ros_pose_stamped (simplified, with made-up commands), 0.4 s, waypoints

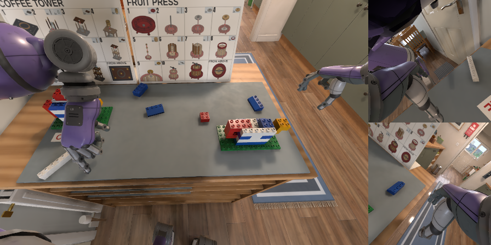R 604 -303 95, 0 0 -100, 90 44 0, 73, tips 15 3 124, 24 91 125, 6 91 125, -10 40 66. L 253 279 94, 1 -2 -100, 98 19 1, 72, tips 15 12 123, 15 -106 124, 6 -43 74, -10 -40 66. Base. Head 15 55. Camera 158 19 435, 55 15 -82, 26 -96 0
right_pose: {position: {x: 0.6043, y: -0.3032, z: 0.0947}, orientation: {x: 0.531, y: 0.847, z: -0.001, w: 0.001}}
right_gripper: {position: 0.0732}
right_thumb: {thumb_x: 0.0146, thumb_y: 0.0028, thumb_z: 0.1241}
right_index: {index_x: 0.0235, index_y: 0.0909, index_z: 0.1253}
right_middle: {middle_x: 0.0063, middle_y: 0.0911, middle_z: 0.1251}
right_ring: {ring_x: -0.0099, ring_y: 0.0403, ring_z: 0.0661}
left_pose: {position: {x: 0.2529, y: 0.2793, z: 0.0937}, orientation: {x: 0.638, y: 0.770, z: -0.005, w: 0.011}}
left_gripper: {position: 0.0719}
left_thumb: {thumb_x: 0.0149, thumb_y: 0.0123, thumb_z: 0.1229}
left_index: {index_x: 0.0153, index_y: -0.1057, index_z: 0.1237}
left_middle: {middle_x: 0.0065, middle_y: -0.0433, middle_z: 0.0744}
left_ring: {ring_x: -0.0100, ring_y: -0.0400, ring_z: 0.0660}
base: {forward: 0.0000, left: 0.0000, turn_left: 0.000}
head: {pan: 0.266, tilt: 0.960}

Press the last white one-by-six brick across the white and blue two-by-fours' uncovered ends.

right_pose: {position: {x: 0.6042, y: -0.3033, z: 0.0945}, orientation: {x: 0.532, y: 0.847, z: -0.001, w: 0.001}}
right_thumb: {thumb_x: 0.0146, thumb_y: 0.0034, thumb_z: 0.1240}
right_index: {index_x: 0.0235, index_y: 0.0902, index_z: 0.1252}
right_middle: {middle_x: 0.0063, middle_y: 0.0904, middle_z: 0.1251}
right_ring: {ring_x: -0.0099, ring_y: 0.0402, ring_z: 0.0655}
left_pose: {position: {x: 0.2033, y: 0.4022, z: 0.0731}, orientation: {x: 0.809, y: 0.587, z: -0.001, w: 0.000}}
left_gripper: {position: 0.0725}
left_thumb: {thumb_x: 0.0148, thumb_y: 0.0124, thumb_z: 0.1229}
left_index: {index_x: 0.0153, index_y: -0.1059, index_z: 0.1240}
left_middle: {middle_x: 0.0065, middle_y: -0.0433, middle_z: 0.0745}
left_ring: {ring_x: -0.0100, ring_y: -0.0400, ring_z: 0.0661}
base: {forward: 0.0001, left: -0.0001, turn_left: 0.000}
